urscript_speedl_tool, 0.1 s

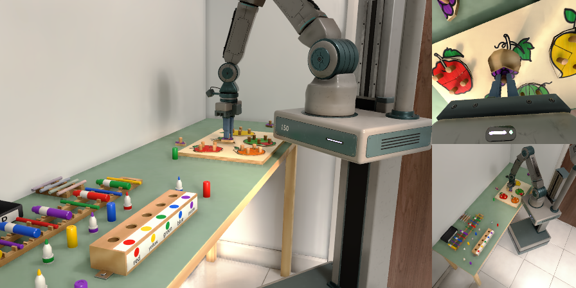R 47 325 1476, 0 100 0, 56 0 83, 11. Base. Camera 369, 0 24 97, 100 -1 0

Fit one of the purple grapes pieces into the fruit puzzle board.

speedl(in_tool([0.000, -0.004, 0.029, 0.00, 0.00, 0.00]), a=5)
rq_move(255)
set_base([0.000, 0.000, 0.00])
